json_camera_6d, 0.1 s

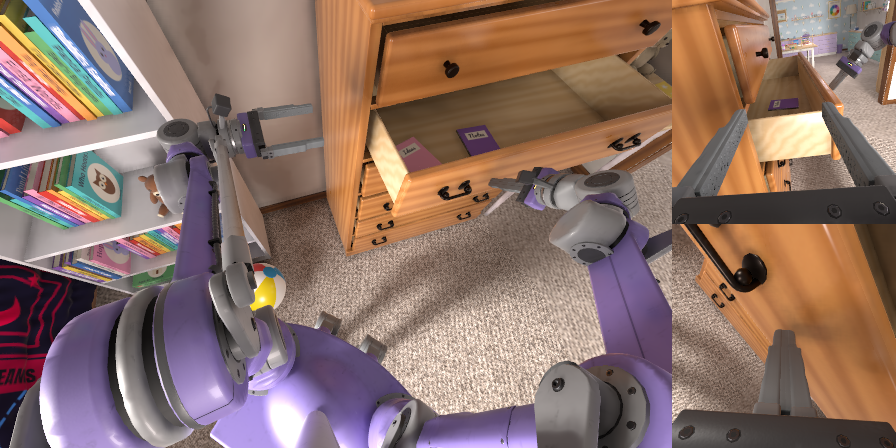R 407 -104 663, -20 -25 95, 41 -90 -15, 0. L -48 -198 520, 96 -23 19, 28 88 -38, 80. Camera 832, 0 -44 -90
{"right": {"position": [0.407, -0.104, 0.663], "rotation": [-0.890, -0.359, -0.282, 0.410, -0.900, -0.148], "gripper": 0.000}, "left": {"position": [-0.048, -0.198, 0.520], "rotation": [0.079, -0.416, -0.906, 0.282, 0.881, -0.380], "gripper": 0.080}}

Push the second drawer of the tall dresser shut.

{"right": {"position": [0.399, -0.128, 0.674], "rotation": [-0.886, -0.360, -0.292, 0.415, -0.897, -0.152], "gripper": 0.000}, "left": {"position": [-0.048, -0.198, 0.520], "rotation": [0.079, -0.416, -0.906, 0.282, 0.881, -0.380], "gripper": 0.080}}
